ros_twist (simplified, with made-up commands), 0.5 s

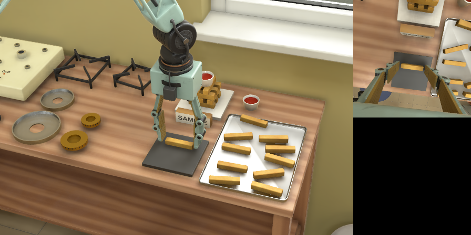R 474 587 48, 0 0 -100, 100 0 0, 95. Base. Camera 960 -603 1131, -30 73 -62, 94 35 -4

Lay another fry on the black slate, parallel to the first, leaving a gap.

twist: {linear: {x: 0.007, y: 0.001, z: 0.024}, angular: {x: 0.00, y: 0.00, z: 0.00}}
gripper: {position: 0.094}
cmd_vel: {linear: {x: 0.000, y: 0.000}, angular: {z: 0.000}}
